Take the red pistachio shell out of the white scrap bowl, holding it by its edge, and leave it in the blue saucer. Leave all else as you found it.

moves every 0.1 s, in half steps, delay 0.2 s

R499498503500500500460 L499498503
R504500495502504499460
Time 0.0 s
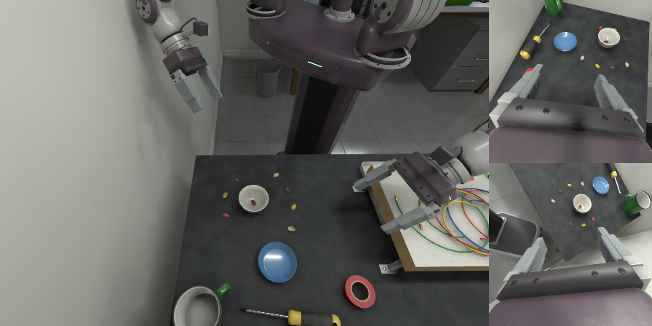C553 R477598369546575452465466413094e472492417 L562612304425563480484513598094e602508329

R515500485504508498460
R528508468507516496464
R538516454511526494500
R543526445512532493500
R542534443512532493500 L501498502
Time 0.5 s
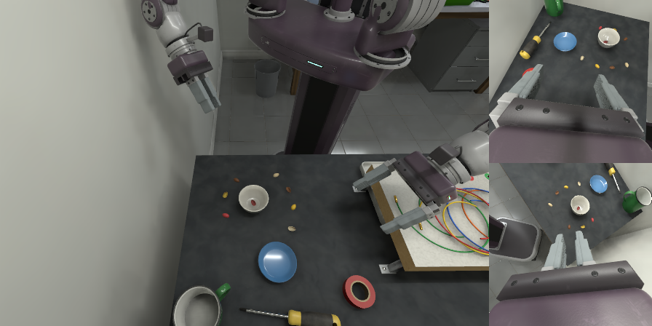C553 R481600364543576452457470415018e475492415 L562612304425563480484513598094e602508329

R538542445512532493500
R536546448512532493500
R534550449512532493500
R532552450512534493500
R530554451512534493500
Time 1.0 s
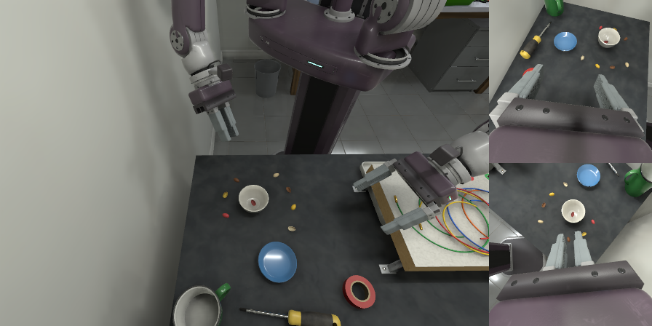C553 R491610349534580451433484428018e483498402 L562612304425563480484513598094e602508329

R529556452512532493500
R526556456512530493500
R523552460511530494500
R518540470509524495500
R513526482505516497500
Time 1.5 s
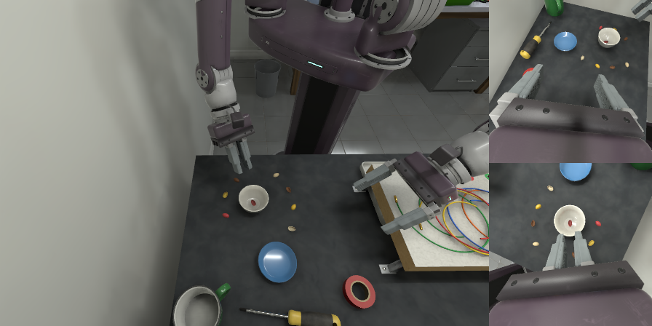C553 R498626336525584452414497448018e491511389 L562612304425563480484513598094e602508329

R507512492502508499500
R503504496500504500500
hold
R499498503
hold
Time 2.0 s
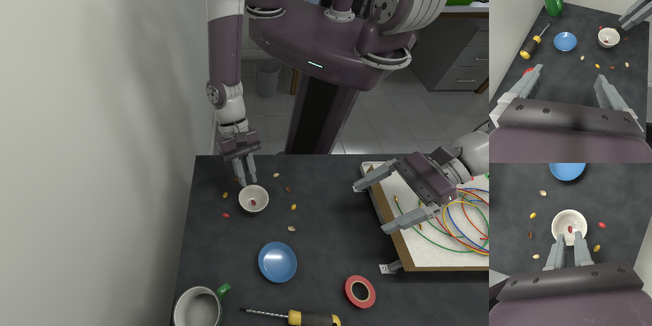C553 R501631332522586453409500458018e495517384 L562612304425563480484513598094e602508329

hold
hold
R500498504
R498496505
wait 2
R501500502
R505510497
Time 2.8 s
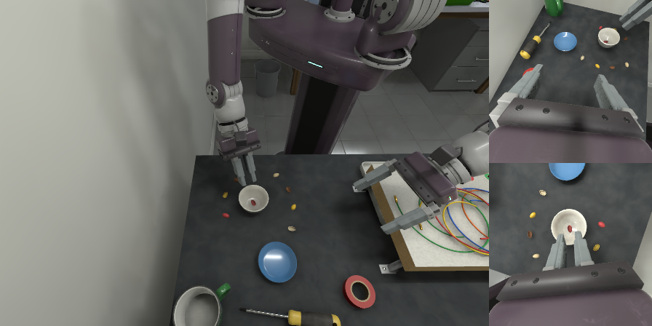C553 R500631332522586453409500458018e495516385 L562612304425563480484513598094e602508329

R510520490500498500500
R515532482
R516540475500496500500
R516542475
R513538479
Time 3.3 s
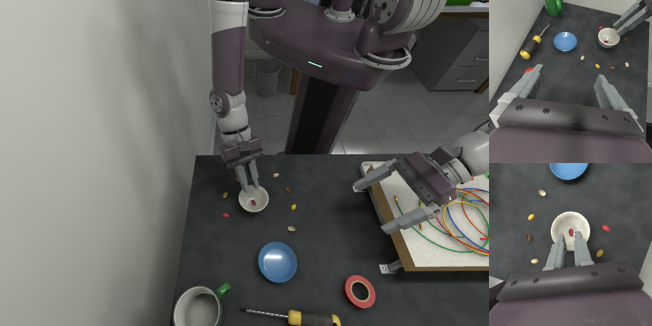C553 R503636329522586454410500457018e496521382 L562612304425563480484513598094e602508329

R508532486
R504524491
R503514494
R503508496
hold
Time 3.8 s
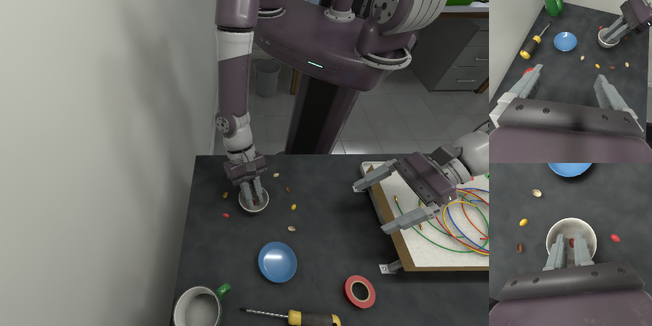C553 R505646324523586454410500456018e498531379 L562612304425563480484513598094e602508329

R499500503
hold
hold
R500500500
hold
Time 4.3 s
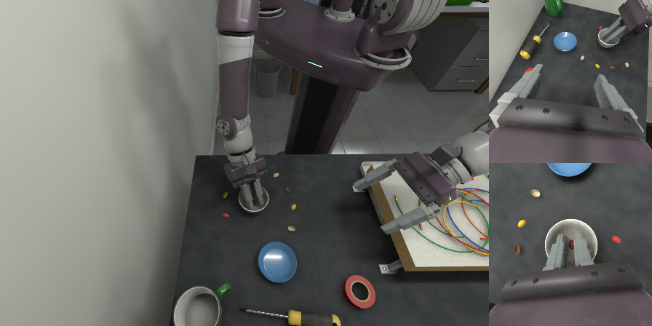C553 R505647324523586454410500456018e498533378 L562612304425563480484513598094e602508329

R500500500
hold
hold
hold
R500498504500500500497
hold
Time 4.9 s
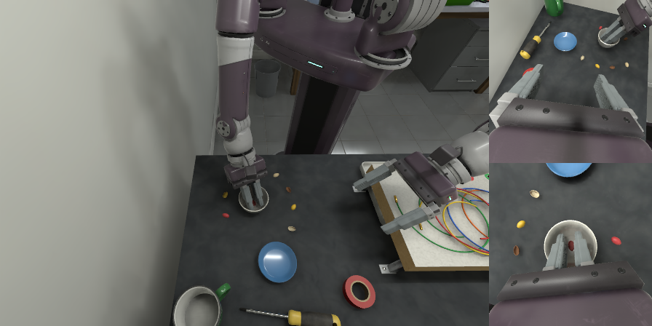C553 R505647323523586454410500456018e498534378 L562612304425563480484513598094e602508329

R499498503500500500497
hold
R501498502500500500497
hold
hold
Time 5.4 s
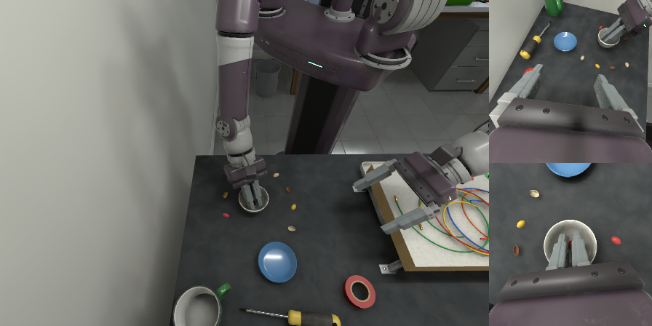C553 R505647324523586454410500456011e498534378 L562612304425563480484513598094e602508329

hold
R498486508
R496470509
R497442506497504499500
R500420496495510498500
R515430457489518497500
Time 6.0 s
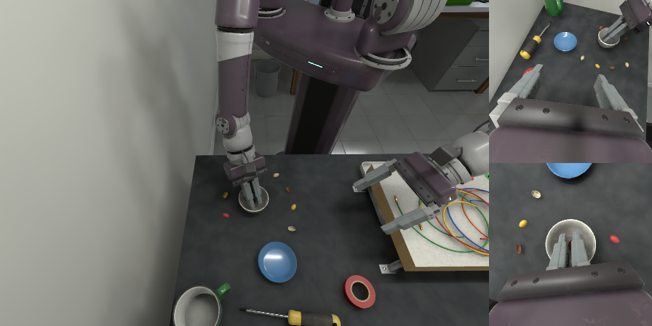C553 R505644324523586454410500456011e498531379 L562612304425563480484513598094e602508329

R531454419486524496500
R537480397485528494500
R537496393484528495500
R533512402484528495500
R528520414485526497500
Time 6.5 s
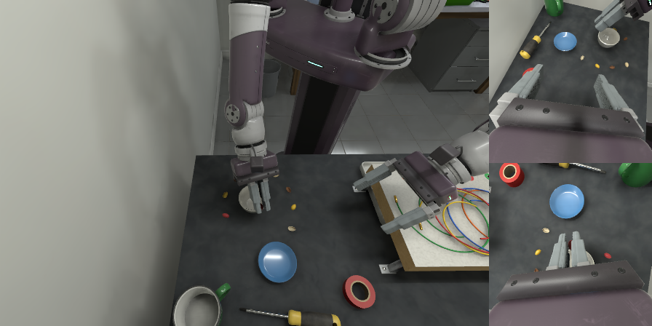C553 R510631310516581443404499472011e505525379 L562612304425563480484513598094e602508329

R519520439487518498500
R513516465492512498500
R506508485
hold
hold
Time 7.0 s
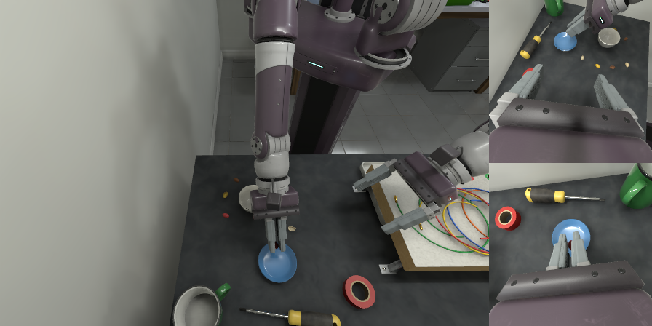C553 R516636291507574433400500490011e513540375 L562612304425563480484513598094e602508329

R498498501
R498498501498500501500
hold
hold
R501506497
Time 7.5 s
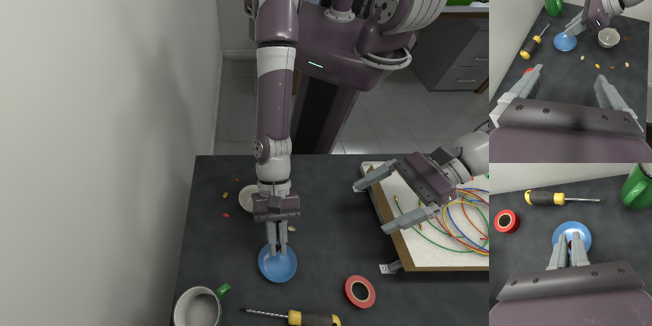C553 R516636290506574433400500491011e513542375 L562612304425563480484513598094e602508329

R502516492
R505528488
R505532488
R502530492
R500522496
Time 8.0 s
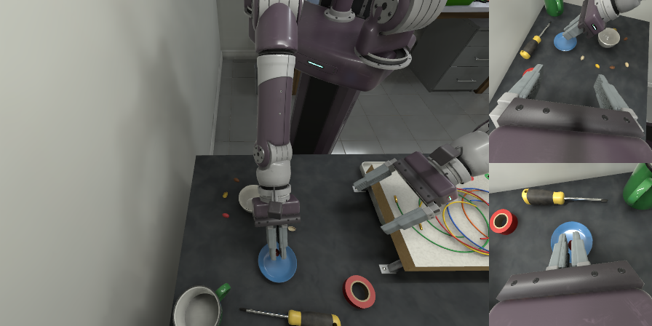C553 R516640288506574432400500491011e514547375 L562612304425563480484513598094e602508329

R502514499
R500508500
R501504502
hold
hold
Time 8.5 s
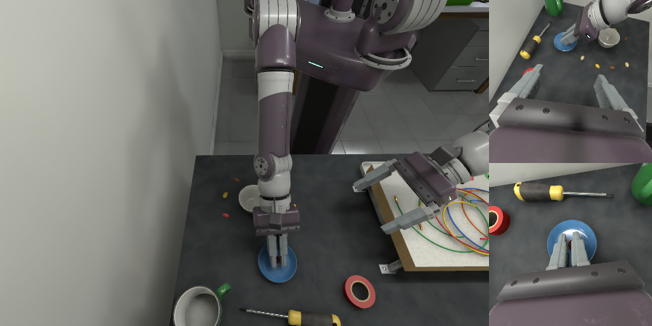C553 R517646286506573432400500491011e514554375 L562612304425563480484513598094e602508329

hold
R500498504500500500510
hold
hold
hold
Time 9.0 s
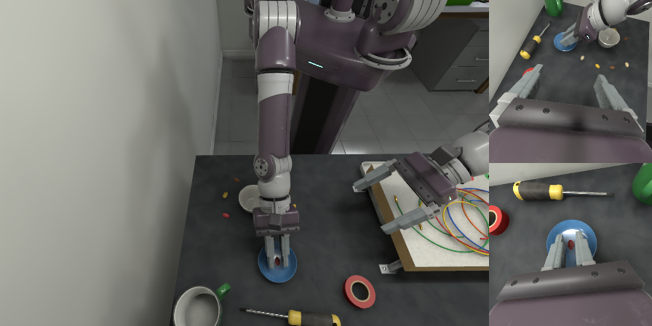C553 R517646286506573432400500491021e514555375 L562612304425563480484513598094e602508329

R500490504
R500480504
R499462510
R497442520
R498426529
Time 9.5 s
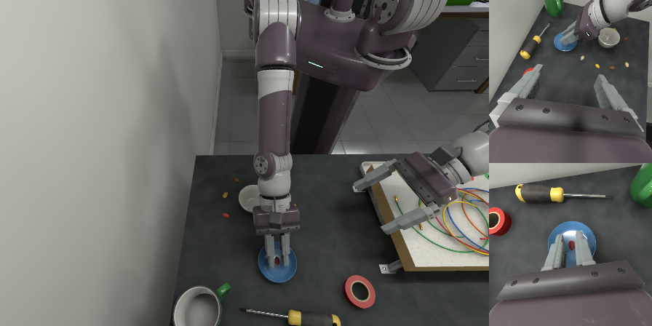C553 R517644286506573432400500491021e514553375 L562612304425563480484513598094e602508329

R497424540
R497428549
R496432555
R496444550
R497460536
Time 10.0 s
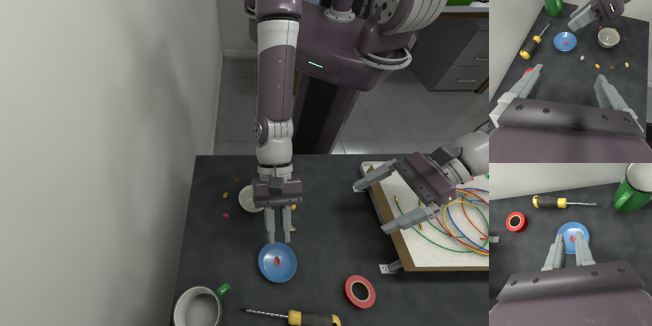C553 R516626295506573432400500491021e513531377 L562612304425563480484513598094e602508329

R498478522
hold
hold
R502498504
hold
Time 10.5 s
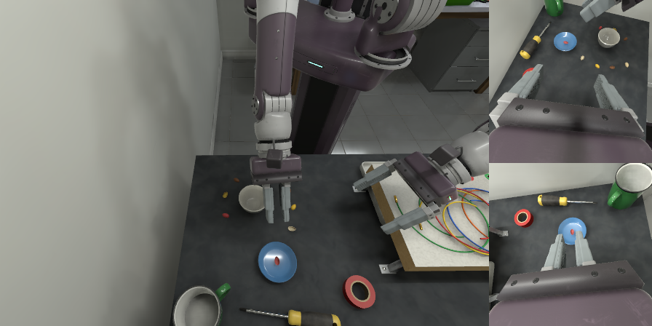C553 R515619301506573432400500491021e513520381 L562612304425563480484513598094e602508329

hold
hold
hold
hold
hold
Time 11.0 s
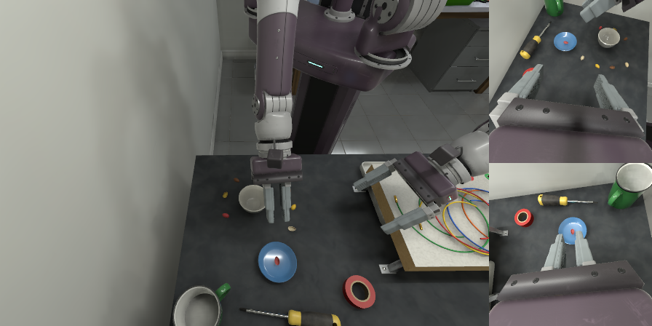C553 R516619301506573432400500491021e513520381 L562612304425563480484513598094e602508329

hold
hold
hold
hold
hold
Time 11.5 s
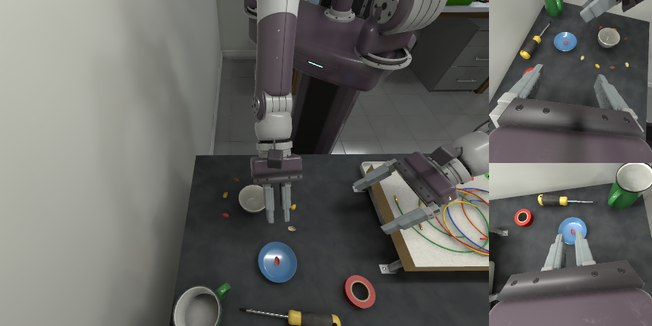C553 R516619301506574432400500491021e513520381 L562612304425563480484513598094e602508329

done
